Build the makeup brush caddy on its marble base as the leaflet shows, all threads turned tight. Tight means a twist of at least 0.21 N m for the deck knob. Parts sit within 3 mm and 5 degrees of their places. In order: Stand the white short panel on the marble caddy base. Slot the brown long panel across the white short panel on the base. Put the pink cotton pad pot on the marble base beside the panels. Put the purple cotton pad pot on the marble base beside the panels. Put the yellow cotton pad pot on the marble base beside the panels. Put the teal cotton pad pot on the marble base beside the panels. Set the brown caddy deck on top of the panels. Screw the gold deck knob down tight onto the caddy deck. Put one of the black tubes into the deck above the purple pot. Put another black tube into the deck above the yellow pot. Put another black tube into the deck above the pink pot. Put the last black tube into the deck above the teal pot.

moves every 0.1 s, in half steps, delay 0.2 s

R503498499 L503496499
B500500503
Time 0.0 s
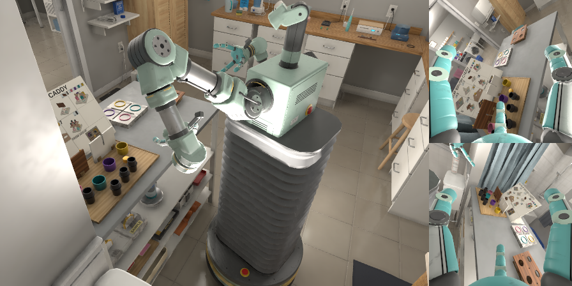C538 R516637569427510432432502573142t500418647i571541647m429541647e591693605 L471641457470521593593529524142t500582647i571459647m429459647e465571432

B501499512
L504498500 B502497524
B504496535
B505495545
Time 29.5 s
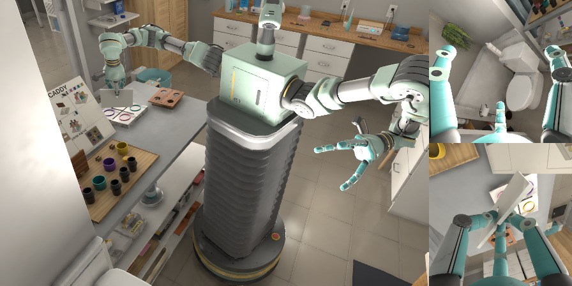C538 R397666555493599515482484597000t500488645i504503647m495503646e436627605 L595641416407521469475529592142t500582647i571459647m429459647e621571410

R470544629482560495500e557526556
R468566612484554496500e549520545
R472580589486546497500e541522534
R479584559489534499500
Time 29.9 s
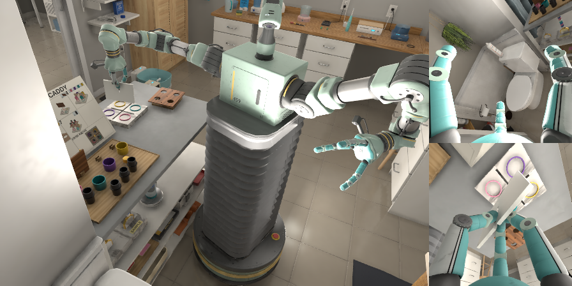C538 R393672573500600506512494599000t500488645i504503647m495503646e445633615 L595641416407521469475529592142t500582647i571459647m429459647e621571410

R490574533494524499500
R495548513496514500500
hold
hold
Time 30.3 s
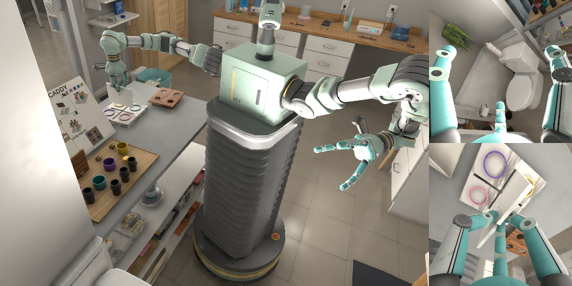C538 R390685583502600500531500595000t500488645i504503647m495503646e449636618 L595641416407521469475529592142t500582647i571459647m429459647e621571410

hold
hold
hold
hold
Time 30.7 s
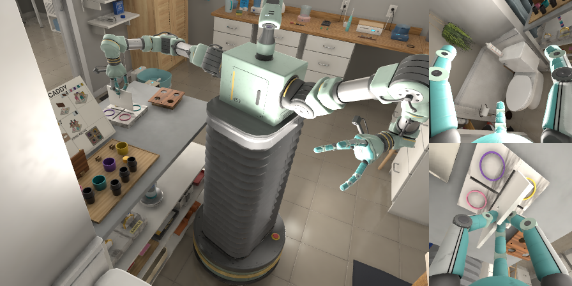C538 R390687583502600499533501595000t500488645i504503647m495503646e449637618 L595641416407521468475529592142t500582647i571459647m429459647e621571410

hold
R504496500
hold
hold
R503496499
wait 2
R503498499499498502500
R503502499498498504500
R504506500498496504500
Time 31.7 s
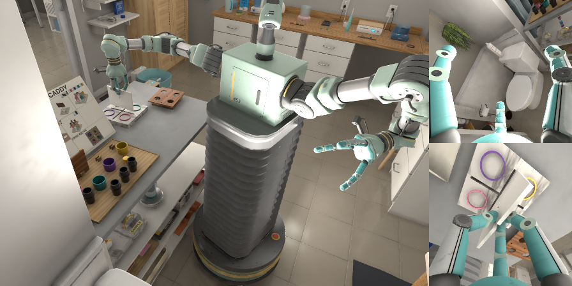C538 R390687583502600499533501595000t500488645i504503647m495503646e449637618 L595641416407521468475529592142t500582647i571459647m429459647e621571410

R504510500
R504510502
R502512501499500502500
R502510501
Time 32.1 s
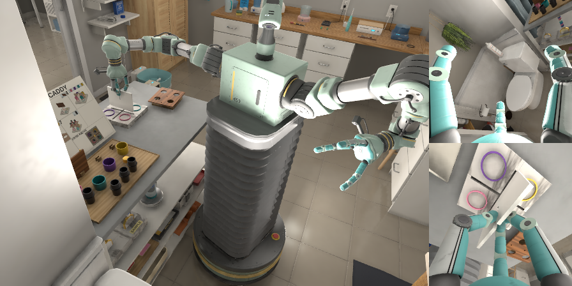C538 R390689583500600498531502595000t500488645i504503647m495503646e450638618 L595641416407521468475529592142t500582647i571459647m429459647e621571410

R503512499
R504510500
R507510499
R504508500499500497500
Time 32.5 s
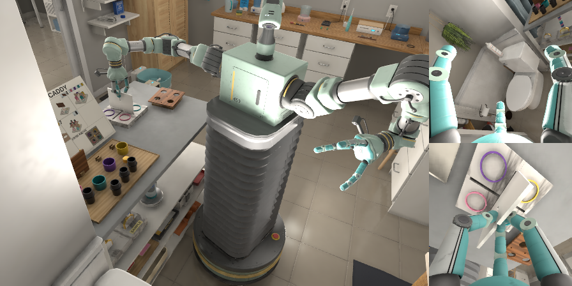C538 R390691582500600498531502595000t500488645i504503647m495503646e451639619 L595641416407521468475529592142t500582647i571459647m429459647e621571410

R502508501498500495500
R496508503496500494500
R494508504496500494500
R494506504496500494500
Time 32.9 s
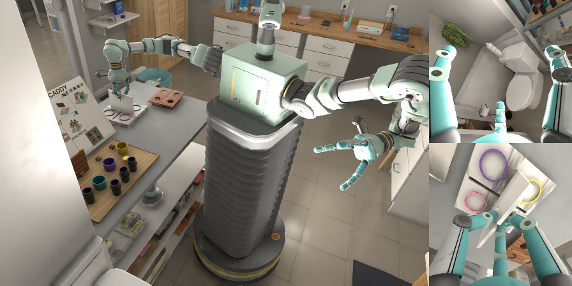C538 R390693582502600497531502595000t500488645i504503647m495503646e450639618 L595641416407521468475529592142t500582647i571459647m429459647e621571410

hold
hold
hold
hold
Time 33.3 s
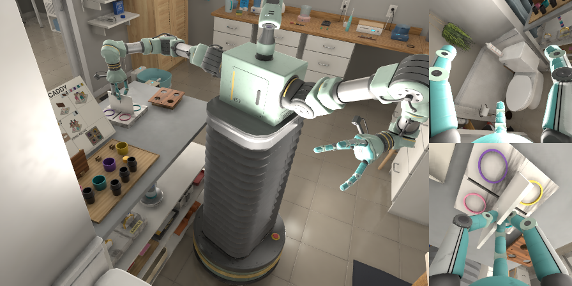C538 R389694583505600496531503595000t500488645i504503647m495503646e449638617 L595641416407521468475529592142t500582647i571459647m429459647e621571410

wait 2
Rt500511494i483490488m515491489
Rt500500501i499500500m501500500
R504496500t500499500i501501500m499501500
R504496502t500498500i502501500m498501500
R504492502t500497499i503501499m498501499e497508496
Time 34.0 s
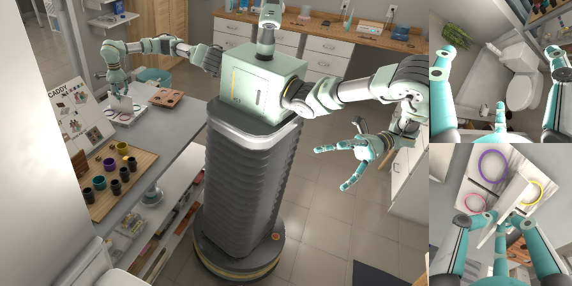C538 R389694583505600495531503595003t500486646i505504648m493504646e449638617 L595641416407521468475529592142t500582647i571459647m429459647e621571410

R502486501t500491500i509505499m491505500e497506496
R503464499t500487500i513506499m489506500
R501442498t500492501m490506501
R498414490498506499500t500499501
